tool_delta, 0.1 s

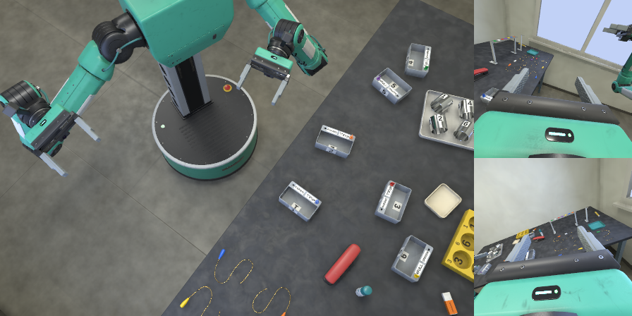R -412 819 359, 74 12 -66, -67 16 -72, 99. L 9 946 592, -45 12 -88, -89 -9 44, 98. Base. Camera 1282, -5 92 38, 100 5 0

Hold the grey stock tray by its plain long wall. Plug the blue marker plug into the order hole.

R473469539499492498493 L489467508498492502492 B500500500
